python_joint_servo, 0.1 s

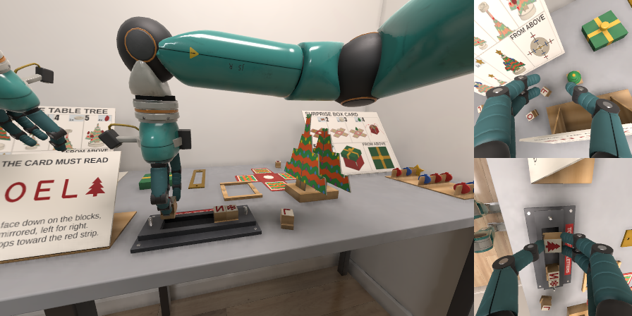R joints 102 30 -68 97 -107 93 -93, 481 47 67, 17 2 -99, 99 0 17, 21, tips 0 -20 145, 12 19 146, -12 19 146. L joints 95 84 -64 110 -115 71 -57, 615 313 170, 59 8 -80, -29 -91 -30, 39, tips 0 29 146, 12 -28 147, -12 -28 146. Torso joints 404. Base. Camera 190 -20 205, 96 -21 -21, -21 -98 0
right.servo_j([1.788, 0.521, -1.194, 1.685, -1.875, 1.615, -1.629])
right.gripper.move(0.021)
right.move_thumb(0.000, -0.020, 0.145)
right.move_index(0.012, 0.019, 0.146)
right.move_middle(-0.012, 0.019, 0.146)
left.servo_j([1.651, 1.460, -1.114, 1.924, -2.015, 1.231, -0.999])
left.gripper.move(0.039)
left.move_thumb(0.000, 0.029, 0.146)
left.move_index(0.012, -0.028, 0.147)
left.move_middle(-0.012, -0.028, 0.146)
torso.move(0.404)
base.move(0.000, 0.000, 0.000)

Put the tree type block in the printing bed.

right.servo_j([1.774, 0.518, -1.206, 1.679, -1.891, 1.600, -1.632])
right.gripper.move(0.007)
right.move_thumb(0.000, -0.011, 0.142)
right.move_index(0.012, 0.012, 0.143)
right.move_middle(-0.012, 0.011, 0.144)
left.move_middle(-0.012, -0.027, 0.146)
